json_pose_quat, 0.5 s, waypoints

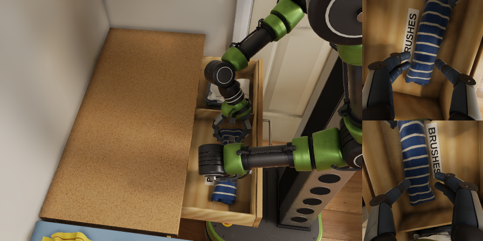R 188 13 719, 9 34 -94, 99 -8 6, 49, tips 0 -34 145, 12 32 146, -12 32 146. L 185 139 718, 10 -33 -94, -99 -11 -6, 48, tips 0 33 145, 12 -32 147, -12 -32 147. Base. Camera 233 633 1697, 10 -56 -82, -99 -14 -3
{"right": {"position": [0.188, 0.013, 0.719], "rotation": [0.094, -0.719, -0.672, -0.149], "gripper": 0.049, "thumb": [0.000, -0.034, 0.145], "index": [0.012, 0.032, 0.146], "middle": [-0.012, 0.032, 0.146]}, "left": {"position": [0.185, 0.139, 0.718], "rotation": [0.092, 0.731, -0.659, 0.151], "gripper": 0.048, "thumb": [0.000, 0.033, 0.145], "index": [0.012, -0.032, 0.147], "middle": [-0.012, -0.032, 0.147]}, "base": [0.000, 0.000, 0.000]}

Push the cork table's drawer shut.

{"right": {"position": [0.191, 0.012, 0.798], "rotation": [0.034, -0.705, -0.678, -0.204], "index": [0.012, 0.033, 0.147]}, "left": {"position": [0.189, 0.138, 0.797], "rotation": [0.032, 0.717, -0.666, 0.203], "index": [0.012, -0.033, 0.147], "middle": [-0.012, -0.032, 0.146]}}
